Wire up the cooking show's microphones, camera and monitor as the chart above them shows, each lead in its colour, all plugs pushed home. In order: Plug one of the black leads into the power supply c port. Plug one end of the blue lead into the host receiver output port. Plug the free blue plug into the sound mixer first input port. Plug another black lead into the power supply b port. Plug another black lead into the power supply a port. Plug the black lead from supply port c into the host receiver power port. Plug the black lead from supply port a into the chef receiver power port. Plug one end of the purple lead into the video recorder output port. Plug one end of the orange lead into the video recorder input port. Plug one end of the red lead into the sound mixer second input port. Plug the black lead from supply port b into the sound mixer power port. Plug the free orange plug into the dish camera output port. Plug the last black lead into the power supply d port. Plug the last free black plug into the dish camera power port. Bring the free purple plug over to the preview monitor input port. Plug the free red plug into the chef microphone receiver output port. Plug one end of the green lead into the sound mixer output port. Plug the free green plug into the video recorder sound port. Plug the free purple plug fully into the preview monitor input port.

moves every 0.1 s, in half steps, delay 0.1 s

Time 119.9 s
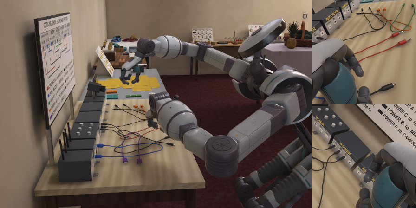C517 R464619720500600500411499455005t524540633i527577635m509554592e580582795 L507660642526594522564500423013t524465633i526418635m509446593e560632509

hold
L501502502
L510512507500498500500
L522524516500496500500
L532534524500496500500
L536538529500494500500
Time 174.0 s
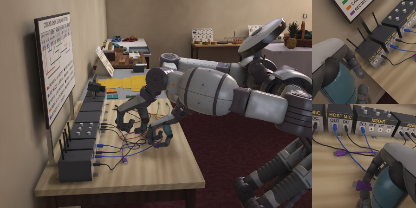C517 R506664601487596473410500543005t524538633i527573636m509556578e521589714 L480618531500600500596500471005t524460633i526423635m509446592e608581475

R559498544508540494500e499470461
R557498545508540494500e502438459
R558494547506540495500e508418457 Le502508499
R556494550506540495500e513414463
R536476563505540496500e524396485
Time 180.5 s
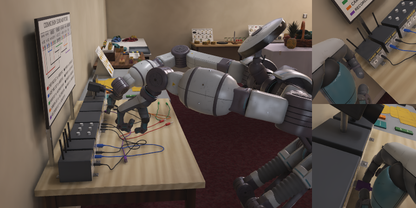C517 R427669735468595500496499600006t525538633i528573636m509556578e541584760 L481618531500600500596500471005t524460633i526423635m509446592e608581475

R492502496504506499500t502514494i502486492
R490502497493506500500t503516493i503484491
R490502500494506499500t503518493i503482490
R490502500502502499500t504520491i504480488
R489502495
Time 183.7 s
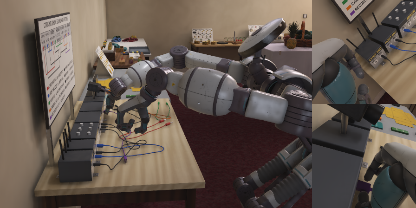C517 R426668734469595503501497600016t525532633i526581635m509554585e538585757 L480618531500600500596500471005t524460633i526423635m509446592e608581475

Rt499504500
Rt500503500i500499500m500500504
hold
hold
R506482501t500497500i500503500
R513462501t500495500i499505500
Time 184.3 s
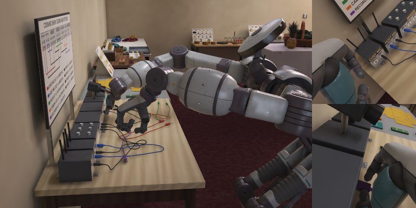C517 R426668734469595503501497600011t524535634i526581635m509554592e538585757 L480618531500600500596500471005t524460633i526423635m509446592e608581475

R528442502
R544436505500502500500
R555436522499508498500i500501500
R565444539498514497500e542468544
R571462557498522497500
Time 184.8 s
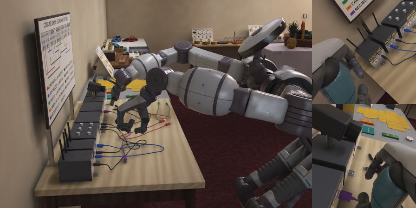C517 R436653737468595504505497600018t524531634i525586635m509554592e545578764 L481618531500600500596500471005t524460633i526423635m509446592e608581475

R575478569499528496500
R578492577498532494500
R578498577498532494500
R578500577496532495500
R578502577496530495500e551506547
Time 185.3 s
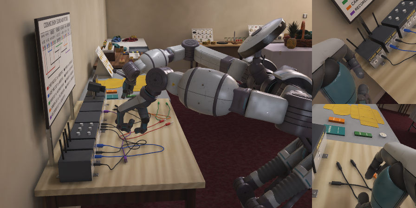C517 R455649755472596510529499596019t524531634i525586635m509554592e557577777 L480618531500600500596500471005t524460633i526423635m509446592e608581475

R578510577496530495500
R576522574498530494500
R564536565498526494500
R550546552498522497500
R537542537498516497500
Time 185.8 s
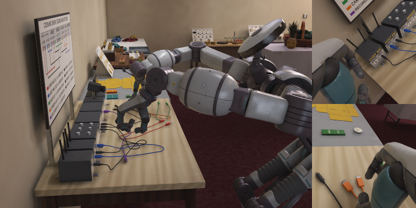C517 R474654773478597513551500586019t524531634i525586635m509554592e570581789 L481618531500600500596500471005t524460633i526423635m509446592e608581475

R524530522500510497500
R513516511
hold
hold
hold
R489512505
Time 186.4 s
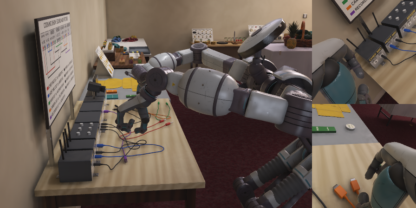C517 R478659777480597514556500583019t524531634i525586635m509554592e574584792 L480618531500600500596500471005t524460633i526423635m509446592e608581475

R477526512497498500500e486500491
R467538519497496500500
R465542520500496500500
R470544520500496500500
R475540513501496502500
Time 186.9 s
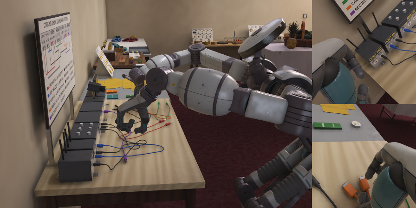C517 R473666780480597513555500584019t524531634i525586635m509554592e570585789 L480619531500600500596500471005t524460633i526423635m509446592e608581475

R484536509
R494532505
R498526501
R500520500
R500512500
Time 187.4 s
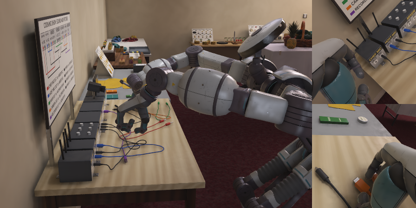C517 R469675783480597513553500585019t524531634i525586635m509554592e566589787 L480618531500600500596500471005t524460633i526423635m509446592e608581475

R500506500
hold
hold
R500506500
R500508500 L500500500
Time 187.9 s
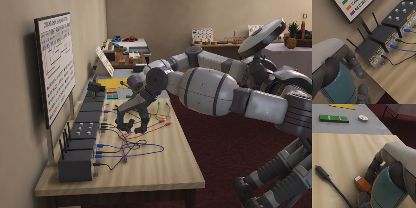C517 R469677783479597513553500585018t524531633i525586635m509554592e566589787 L480618531500600500596500471005t524460633i526423635m509446592e608581475

hold
hold
hold
Rt499503500i500497500
Rt499505500i500495500
hold
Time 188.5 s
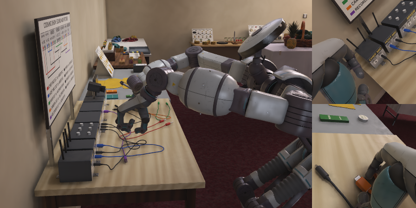C517 R469677782479597513553500585018t525531633i525585635m509554592e566589787 L481618531500600500596500471005t524460633i526423635m509446592e608581475

Ri501496501
Ri501496501
Ri501495501
Rt500498500i500495500
Rt500502499i500497498
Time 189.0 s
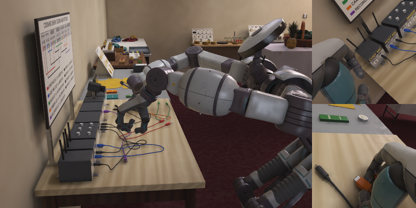C517 R469677782479597513553500585010t524536633i527578635m509554592e566589787 L481618531500600500596500471005t524460633i526423635m509446592e608581475

Rt501510496i501492495m500500497
Rt502518493i503486492m500499496
R500500500t502517494i503486493
R501492502t502518493i503484492m500500496
R501482502t502517494i502484493m500500496
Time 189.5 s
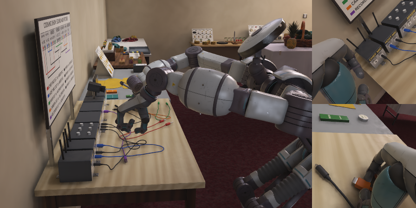C517 R469677782479597513553500585005t524539631i528574634m509553589e566589787 L481618531500600500596500471005t524460633i526423635m509446592e608581475

R500468500t502513496i501487495m500500496e506482501
R500460500t502509497i502491496m500500496
R500452500t502507497i501493496m500500496
R500462500m500500496
R498480501m500501497
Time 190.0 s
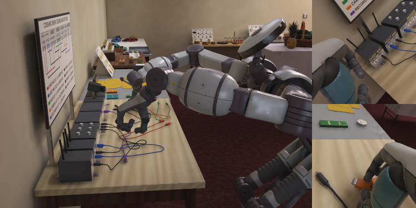C517 R469669782479597513553500585004t523539632i527574635m509553582e568586788 L481618531500600500596500471005t524460633i526423635m509446592e608581475

hold
hold
R500500500m500502499
R498490494500498500500
R494474485500496500500
